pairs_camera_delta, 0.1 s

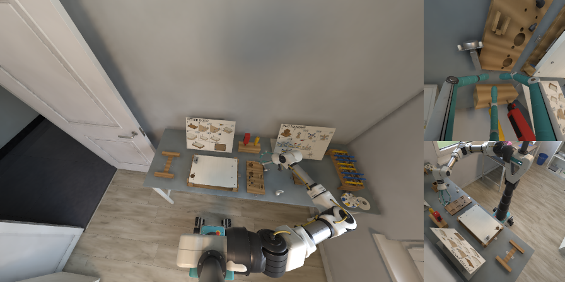R 405 157 1155, -38 20 90, -84 -48 -25, 29, tips 0 -21 200, 18 10 199, -18 10 199. Base. Camera 1983, -1 -57 -82

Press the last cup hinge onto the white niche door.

position x=+35 y=+6 z=+8 rotation rx=+4.2 ry=-2.5 rz=-5.8 grip=+1 thumb thumb_x=+0 thumb_y=+0 thumb_z=+0 index index_x=+0 index_y=+0 index_z=+0 middle middle_x=+0 middle_y=+0 middle_z=+0
